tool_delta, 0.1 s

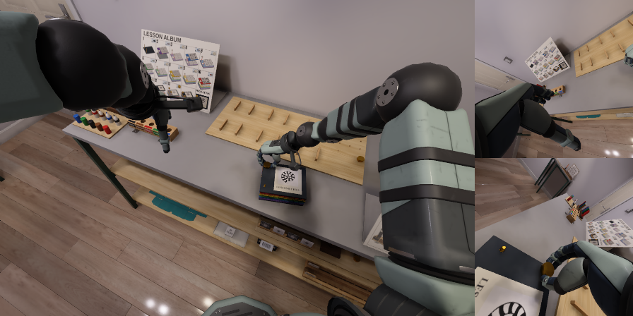R 104 586 451, -1 100 -1, -88 0 48, 19, tips 12 23 103, 20 55 105, 5 54 104, -8 34 54. L -149 305 322, 0 100 0, 21 0 -98, 81, tips 13 10 103, 18 -89 104, 3 -89 105, -11 -90 102. Base. Camera 1457, 0 78 63, 100 0 0

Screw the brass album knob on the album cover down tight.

R501500500501500551484t503516495i499491497m499494498r500500499 L500501500500500500500 B500500500
